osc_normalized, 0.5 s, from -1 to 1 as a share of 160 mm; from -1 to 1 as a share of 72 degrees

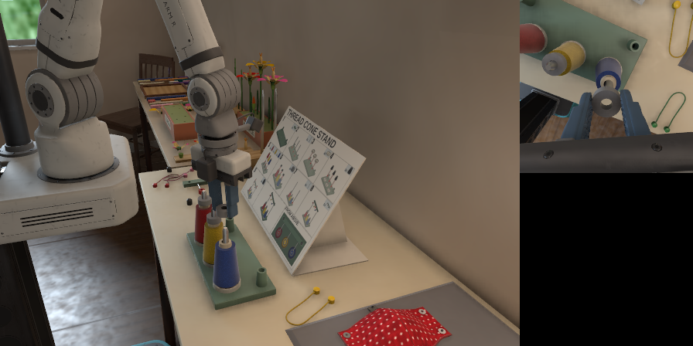R 323 -233 196, 6 4 -100, 49 -87 0, 30. Base. Camera 156 -894 576, 31 86 -41, 94 -34 1

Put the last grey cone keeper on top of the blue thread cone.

[-0.005, -0.009, -0.064, -0.001, -0.001, 0.007, 0.55, 0.000, 0.000, 0.000]
